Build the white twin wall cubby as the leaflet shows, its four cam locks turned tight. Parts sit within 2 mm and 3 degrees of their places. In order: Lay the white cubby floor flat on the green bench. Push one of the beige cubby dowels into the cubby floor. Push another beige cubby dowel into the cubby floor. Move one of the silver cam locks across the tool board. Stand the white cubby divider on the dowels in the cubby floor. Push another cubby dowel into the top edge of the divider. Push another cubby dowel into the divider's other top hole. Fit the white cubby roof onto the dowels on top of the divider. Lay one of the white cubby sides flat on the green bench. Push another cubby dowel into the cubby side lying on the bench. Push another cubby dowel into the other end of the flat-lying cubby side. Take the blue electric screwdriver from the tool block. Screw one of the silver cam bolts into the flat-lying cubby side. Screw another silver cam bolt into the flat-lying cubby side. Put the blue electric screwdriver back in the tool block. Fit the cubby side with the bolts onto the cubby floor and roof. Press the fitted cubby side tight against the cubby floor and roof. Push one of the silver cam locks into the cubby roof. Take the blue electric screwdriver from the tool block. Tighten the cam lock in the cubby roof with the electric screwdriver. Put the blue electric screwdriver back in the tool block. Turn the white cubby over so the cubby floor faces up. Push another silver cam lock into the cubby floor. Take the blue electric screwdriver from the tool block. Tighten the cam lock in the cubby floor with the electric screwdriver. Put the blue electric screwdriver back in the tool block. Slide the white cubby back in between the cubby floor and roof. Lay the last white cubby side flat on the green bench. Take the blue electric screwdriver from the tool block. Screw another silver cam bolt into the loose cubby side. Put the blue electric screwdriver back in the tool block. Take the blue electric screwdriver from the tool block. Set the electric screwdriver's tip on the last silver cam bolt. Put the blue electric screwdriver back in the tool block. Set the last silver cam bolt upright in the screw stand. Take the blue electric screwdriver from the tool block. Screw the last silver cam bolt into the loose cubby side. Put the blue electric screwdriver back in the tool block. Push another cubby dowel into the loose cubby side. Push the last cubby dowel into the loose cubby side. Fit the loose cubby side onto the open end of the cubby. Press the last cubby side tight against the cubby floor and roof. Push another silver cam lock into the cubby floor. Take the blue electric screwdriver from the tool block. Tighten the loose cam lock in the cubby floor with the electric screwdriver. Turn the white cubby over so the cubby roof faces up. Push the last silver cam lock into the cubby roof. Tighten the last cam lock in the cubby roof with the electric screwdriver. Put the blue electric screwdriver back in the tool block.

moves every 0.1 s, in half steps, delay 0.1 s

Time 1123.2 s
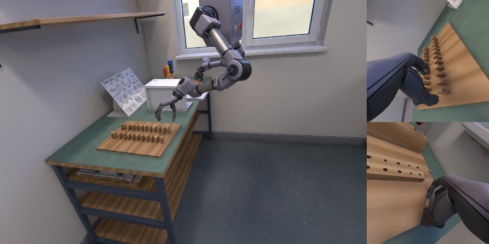C528 R521647733500600500445500584014t515525608i522564609m505544568r488541561l473539555e599586663 L460628509486592463599513495065t515494624i524413625m505413625r486414622l464413609e555562482

R473500450500490500500
R476502453500490500500
R478504459500490500500
R485506474
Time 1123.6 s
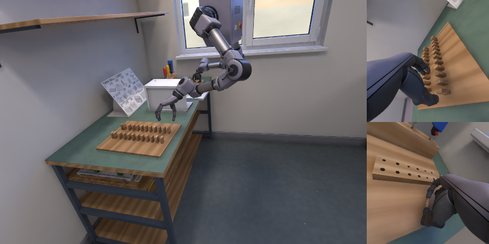C528 R515648722500600500439500579014t515525608i522564609m505544568r488541561l473539555e596589655 L460628508486592463599513495065t515494624i524413625m505413625r486414622l464413609e555562482

R494510489
R499514497
R500512500
R500508500
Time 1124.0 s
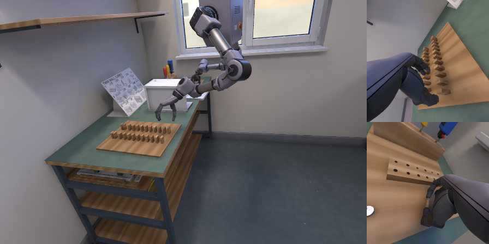C528 R514650719500600500438500578014t515525608i522564609m505544568r488541561l473539555e595590653 L460628509486592463599513495065t515494624i524413625m505413625r486414622l464413609e555562482

R500504500
hold
hold
Rt500501500i500499500
